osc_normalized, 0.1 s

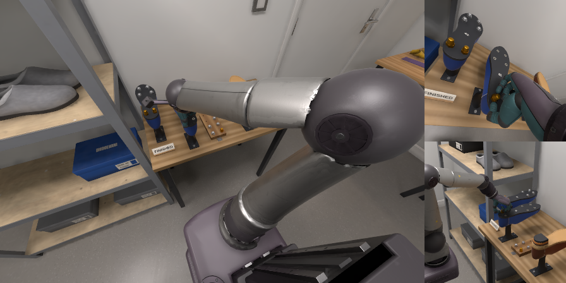R 470 37 168, -1 0 -100, 95 -31 -1, 13, tips 18 27 106, 17 67 108, 7 43 74, -10 40 66, -22 39 59. Base. Camera 9 123 626, 56 -25 -79, -40 -91 0

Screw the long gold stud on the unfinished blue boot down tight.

[0.008, 0.003, 0.003, 0.013, 0.004, 0.271, 0.72, 0.000, 0.000, 0.000, 0.000, 0.000, 0.000, 0.000, 0.000, 0.000, 0.000, 0.000, 0.000, 0.000, 0.000, 0.000, 0.000, 0.000, 0.000]
